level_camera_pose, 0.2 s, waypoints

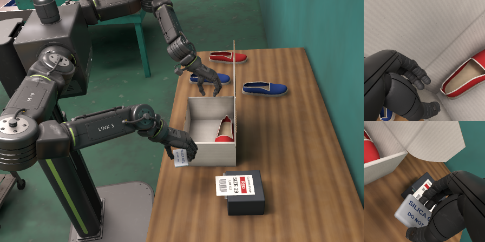R -74 703 690, 0 100 0, 99 0 15, 36, tips 13 12 104, 17 61 105, 4 61 105, -11 60 102, -23 59 92. L 29 725 1023, 0 100 -2, -98 1 20, 28, tips 13 -19 104, 18 -60 105, 4 -59 105, -10 -60 102, -23 -62 92. Base. Camera 895, -7 64 77, 99 10 0
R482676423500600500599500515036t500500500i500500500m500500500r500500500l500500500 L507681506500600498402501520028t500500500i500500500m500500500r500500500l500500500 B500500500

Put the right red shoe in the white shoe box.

R482676423500600500599500515022t499515498i501493499m500496499r500497500 L505675520500600498400500498028i500501500
